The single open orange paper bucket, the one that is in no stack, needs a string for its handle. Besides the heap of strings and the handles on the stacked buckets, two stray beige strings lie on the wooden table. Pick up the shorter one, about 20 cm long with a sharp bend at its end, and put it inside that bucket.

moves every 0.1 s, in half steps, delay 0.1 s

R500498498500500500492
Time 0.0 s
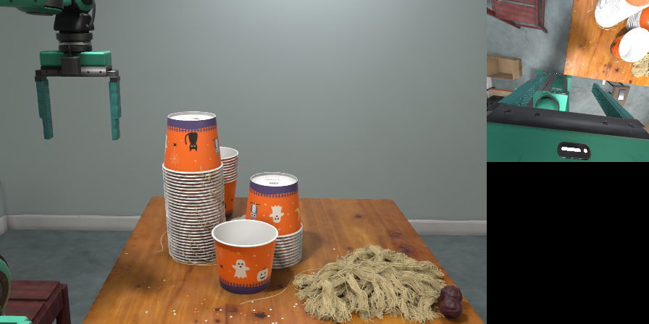C516 R417566519500600500600500499128e387493418

R502508508498496499500
R502524526493492498478
R503544547489486497500
R503556561487480497486
R505566571485476496500
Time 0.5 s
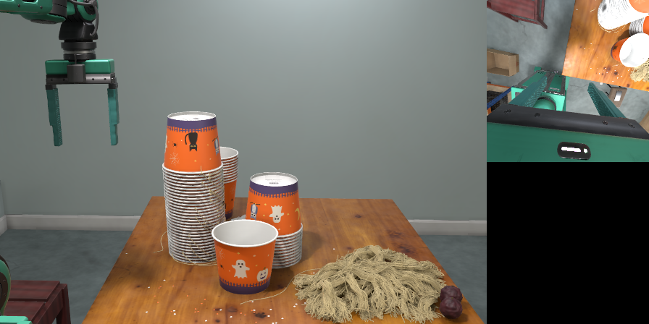C516 R417572526502600494600498506093e387492426

R506568577484474494486
R506570577484476494500
R505570579484476494487
R505572579484476494500
R505570579484476494488
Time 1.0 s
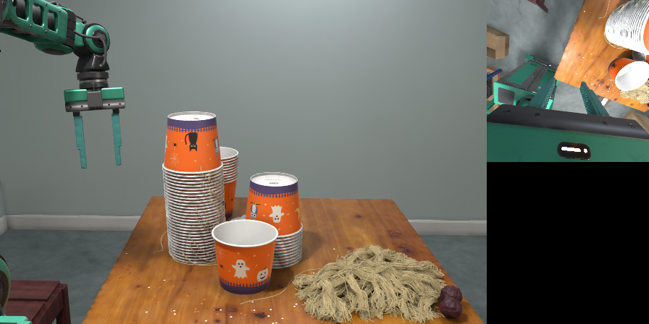C516 R419590546509598481596497528064e394494458

R509572578486478495500
R509570578486478495490
R511570580488480495500
R507572581488482495487
R511572580491484496500
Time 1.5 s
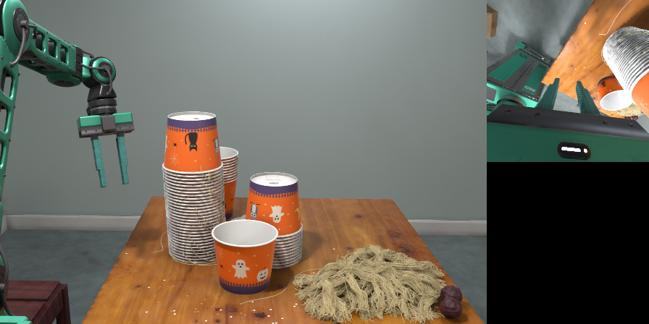C516 R421609567517594470589498546030e388507491

R509572580491486496500
R513570579493488498500
R513572579495490497500
R517572578
R517574578
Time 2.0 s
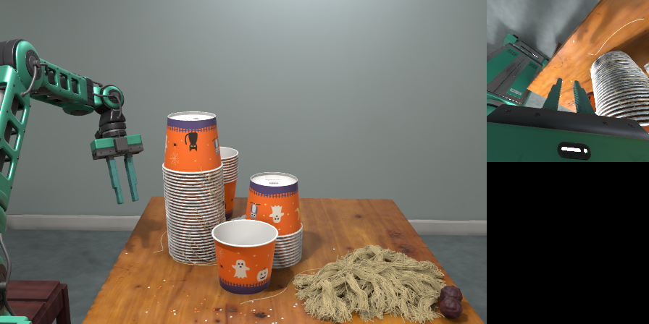C516 R424630591523591465583500555029e382534521

R522572575
R524576574
R531576567
R538578563
R542574554
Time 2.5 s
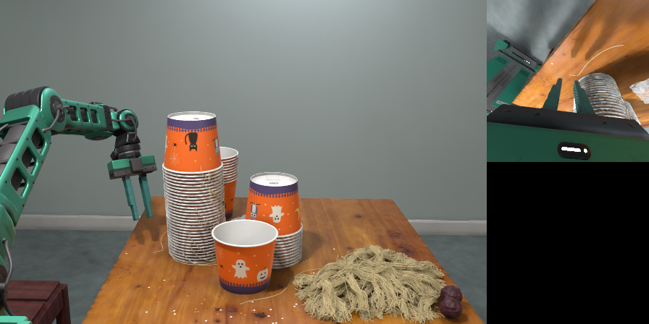C516 R430648608523591465583500555029e386555535

R543570543500498500500
R540556529
R533542517
R522522505
hold
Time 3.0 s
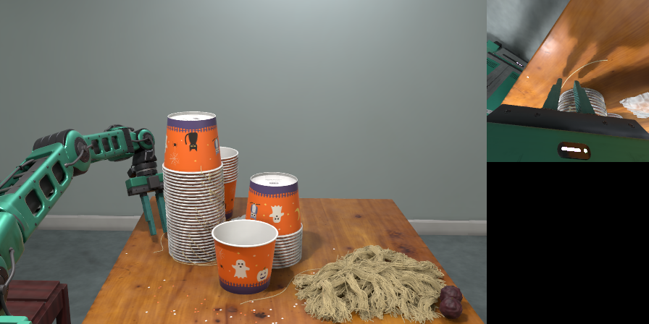C516 R439663619524590464583500556029e395581544

R501500494
hold
hold
hold
hold
R500496490
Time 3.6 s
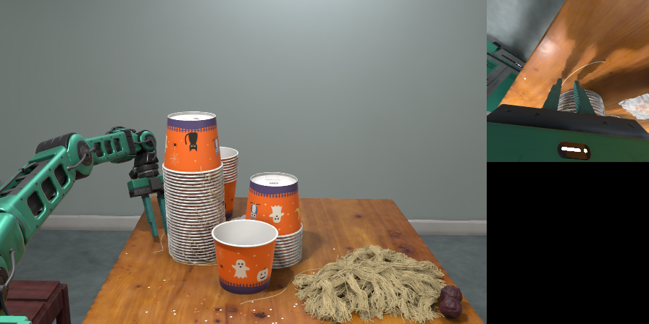C516 R440664619524590465583500556029e397583545

hold
R498496490
hold
R500496490
hold
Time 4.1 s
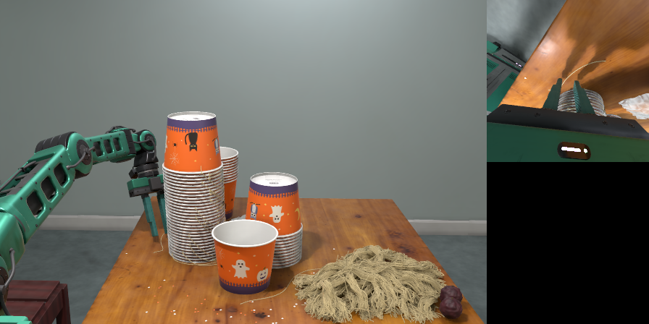C516 R440663619524591465583500556029e396582545

R500498492
R498504492
R498508492
R498510490
R500510492
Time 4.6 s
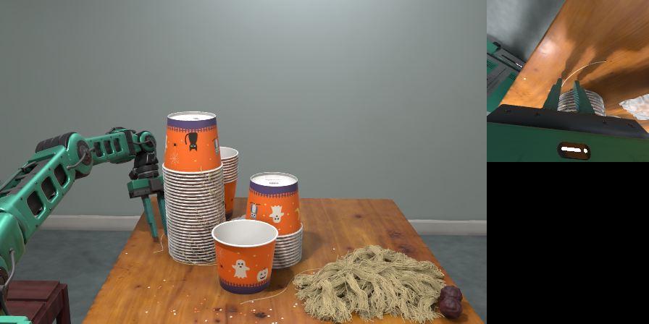C516 R440665619524590465583500556029e396583545

R500508492
R500508492
R498506490
R500508490
R500508492
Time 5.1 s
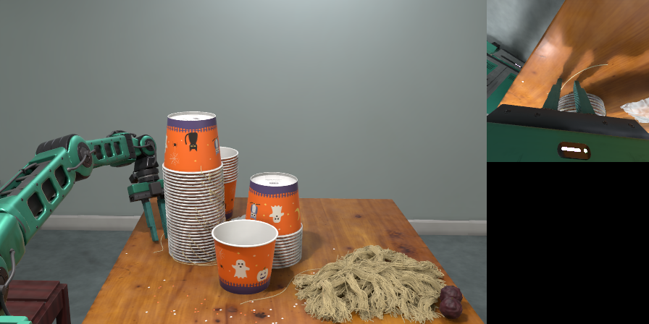C516 R440667619524591465583500556029e397584545

R500498492
hold
hold
hold
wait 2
R498498492500500500470
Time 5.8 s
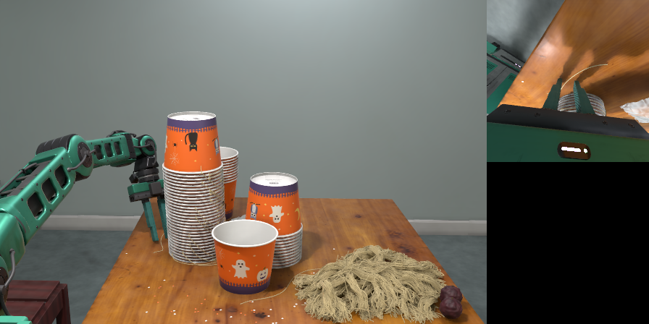C516 R440667619524590465583500556029e397584545

hold
hold
hold
R500498490
hold
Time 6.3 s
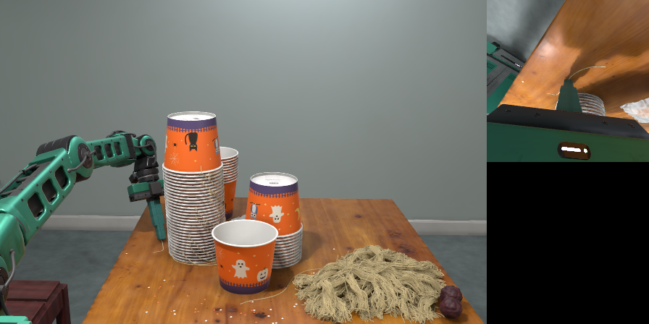C516 R440667619524590464583500556000e397584545

R500496490
R492480485502500500500
R485462479
R476440471505502497500
R475432463505504495500
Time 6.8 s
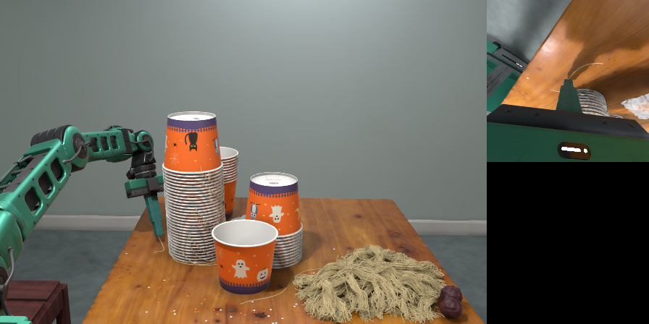C516 R438662617524591465583499556000e395578544

R472414453506504492500
R475416446506504492500
R478416444506506492500
R483426448504506493500
R489438455504504493500
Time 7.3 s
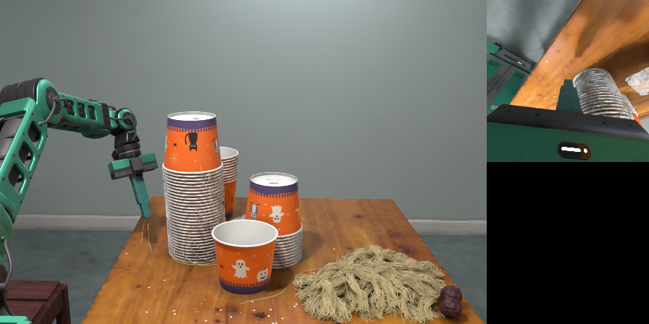C516 R431641604529591470585490552000e384546530

R492454465503502495500
R495476479
R498490490500502498500
hold
hold
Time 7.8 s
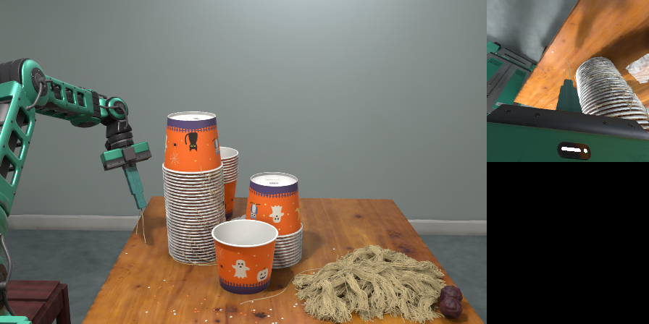C516 R430635599531590471585487551000e381539525

hold
hold
hold
hold
hold
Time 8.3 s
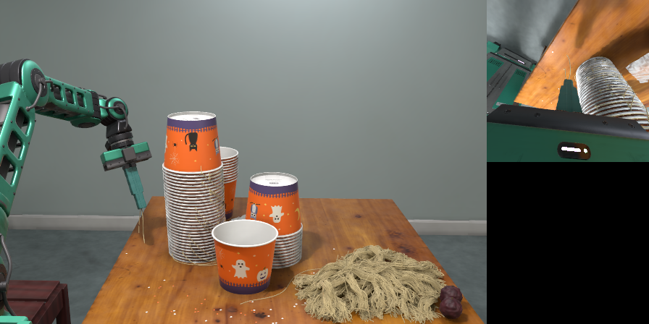C516 R430635599531590470585487551000e381539526

hold
hold
hold
hold
hold
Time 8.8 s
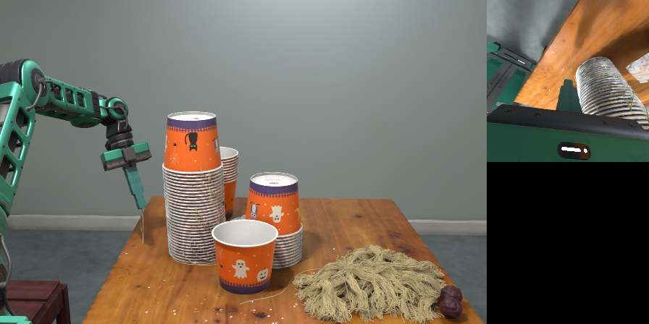C516 R430635599531590470585487551000e381539526

hold
hold
hold
hold
hold
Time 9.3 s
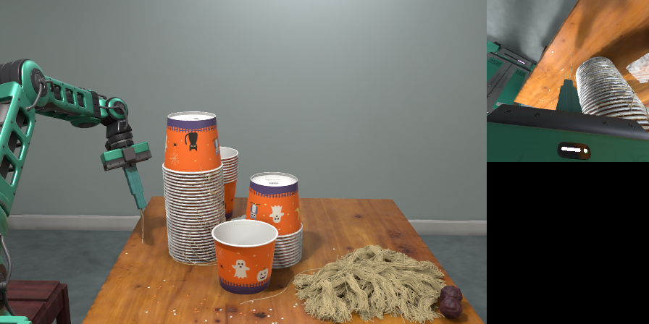C516 R430635599531590470585487551000e381539526

hold
hold
hold
hold
hold
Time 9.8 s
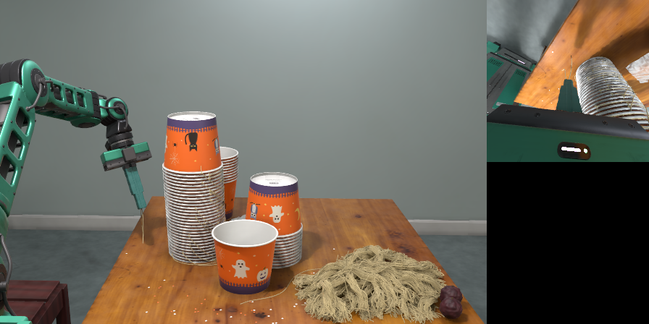C516 R430635599531590470585487551000e381539526

hold
hold
hold
hold
hold
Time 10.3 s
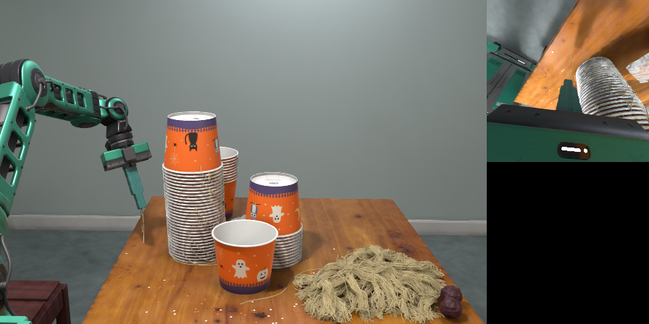C516 R430635599531590470585487551000e381539526

hold
hold
hold
hold
hold
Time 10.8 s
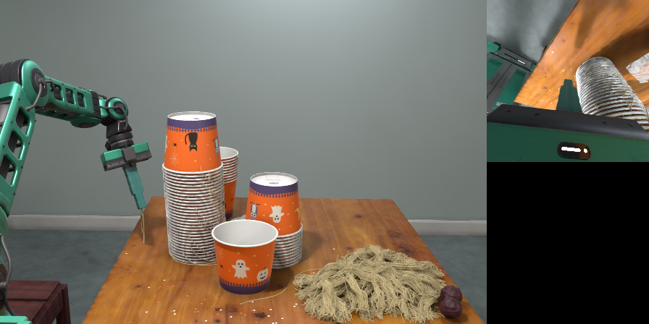C516 R430635599531590470585487551000e381539526

hold
hold
hold
hold
hold
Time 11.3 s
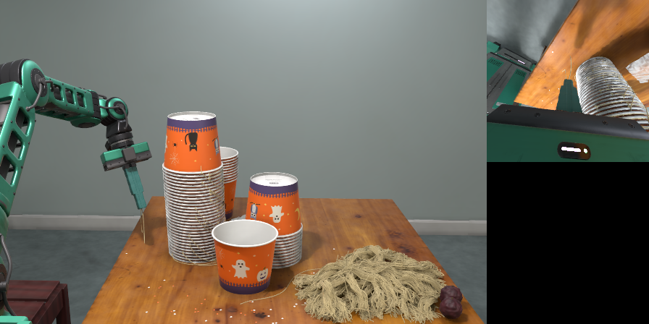C516 R430635599531590470585487551000e381539526

hold
hold
hold
hold
hold
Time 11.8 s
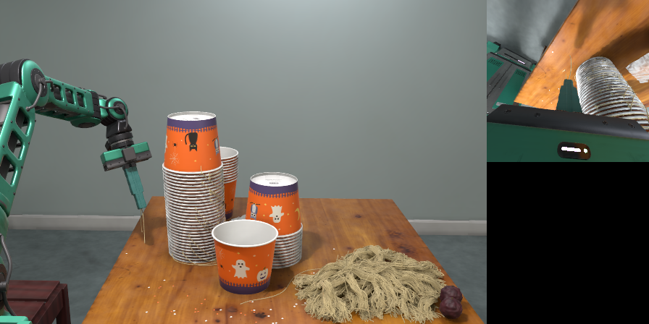C516 R430635599531590470585487551000e381539526

hold
hold
R498486476502504501500
R497472455505508503500
R499456436509510504500
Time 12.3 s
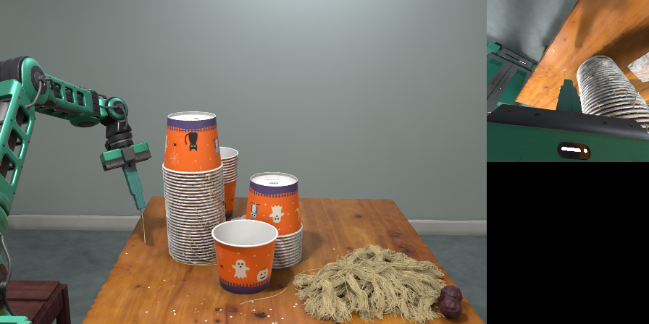C516 R430634597530591471586487549000e381538525

R502454425509512504500
R508444414510514506500
R515442410510514508500e552438434
R522436404513514509500
R528436405513514509500
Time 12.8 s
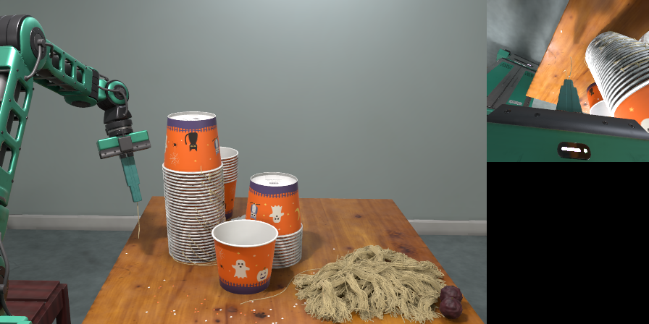C516 R432621577523594477592487538000e390516504

R534436410510512508500
R540436412511510510500
R550442418511508510500
R563442421513510509500
R578450438513510509500
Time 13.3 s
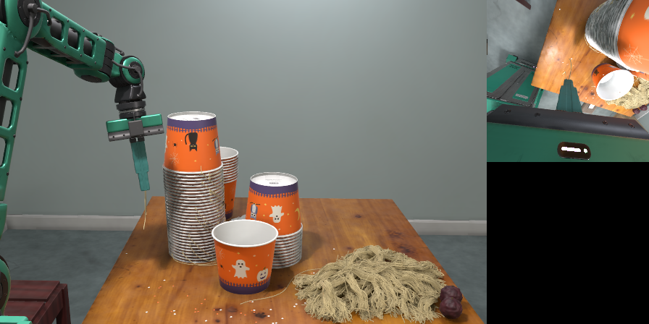C516 R443605554514598485595491528000e400500475

R592460453511510510500
R604474473508508508500
R611484490510506508500
R611496506508506506500
R612502514508506506500
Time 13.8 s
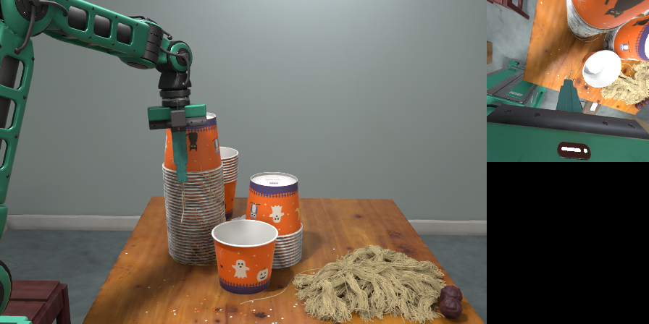C516 R468598547506600494598496520000e408498465

R611510525507504504500
R610518523507504504500
R598540523507504504500
R587562518
R559586513504502501500
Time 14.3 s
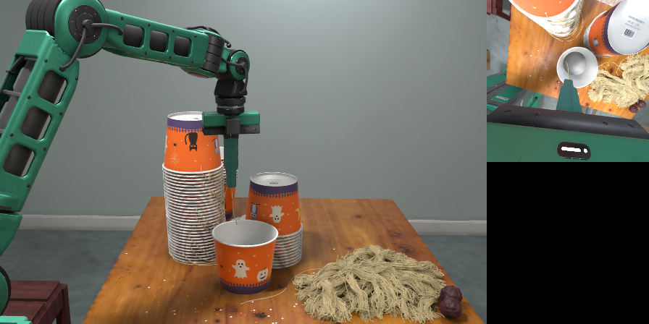C516 R495604553500600498599500516000e427506475

R535606508
R515612501e545544543
R502614501502500500500
R499612496
R498604499
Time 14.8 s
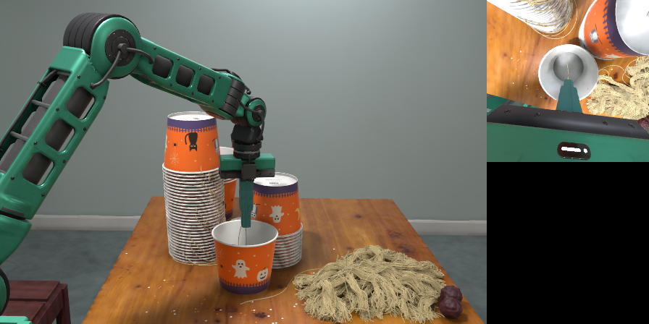C516 R502632554500600500599501516000e439515482

R500590498
R500576498
R500558498
R498544499
R500520498
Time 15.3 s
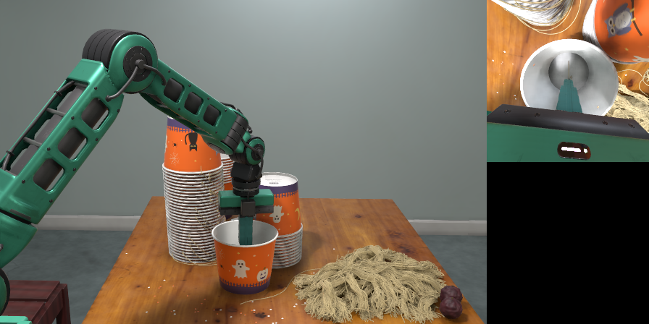C516 R502653555500600500599500516000e445522488

hold
hold
hold
hold
hold
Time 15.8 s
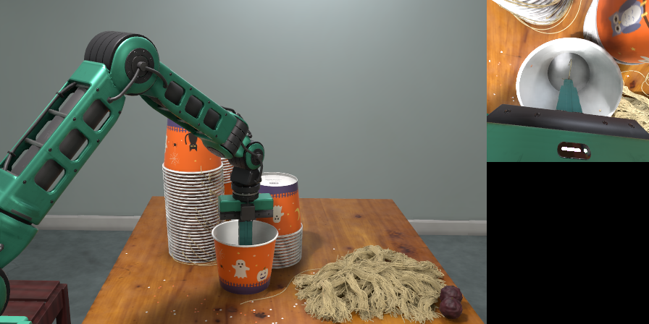C516 R502654554500600500599500516000e446523489

R500498498500500500530
hold
hold
hold
hold
hold
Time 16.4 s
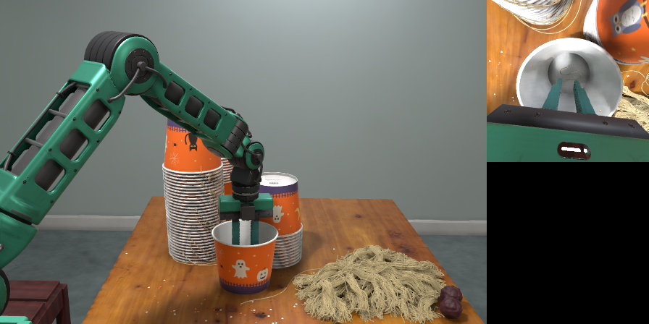C516 R502654554500600500599500516030e446523489

hold
R501480498
R501456498
R500424498
R500406498
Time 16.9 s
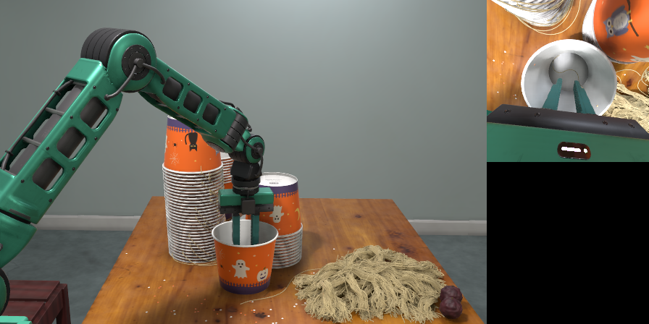C516 R502649554500600500599500516030e445522488

R500392498
R501390496
R500392498
R501402496
R500424498
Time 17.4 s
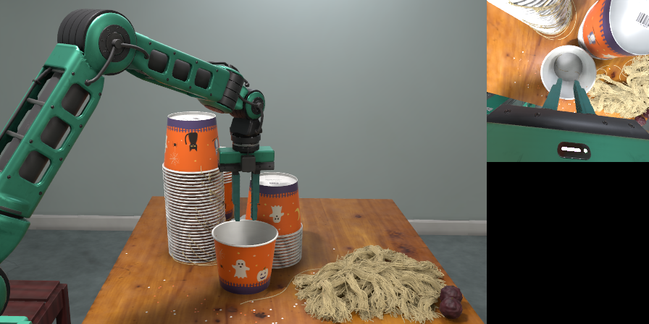C516 R502622555500600500599500516030e437514481

R501440498
R500466498
hold
R500496498
hold
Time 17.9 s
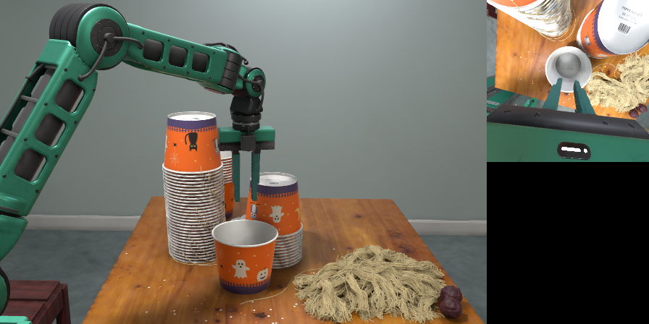C516 R502612554500600500599500516030e435511479

hold
hold
hold
hold
hold
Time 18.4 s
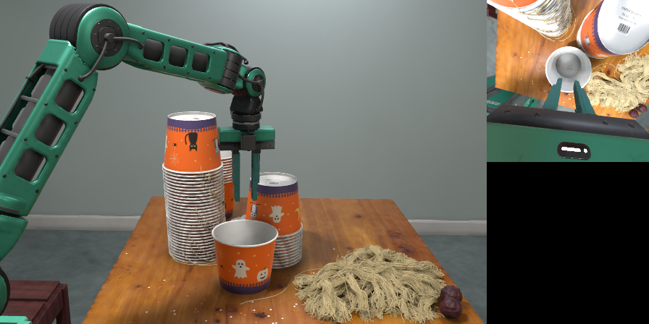C516 R502612554500600500599500516030e435511479

hold
hold
hold
hold
hold
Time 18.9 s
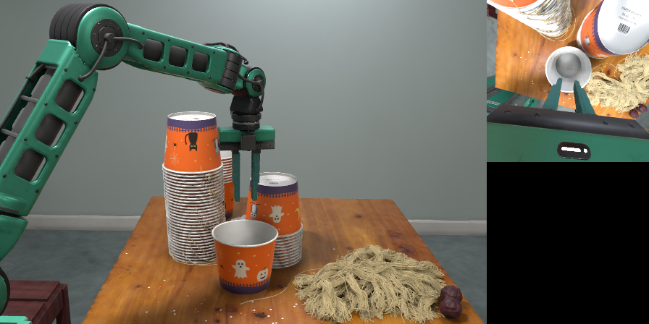C516 R502612554500600500599500516030e435511479

done
